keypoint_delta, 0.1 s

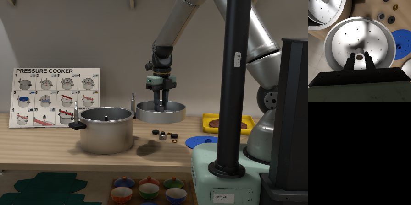R 31 315 1243, -1 100 0, 77 0 64, 27. Base. Camera 498, 0 23 97, 100 -2 0

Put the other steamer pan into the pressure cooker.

R456476496521500516479500482 B500500500
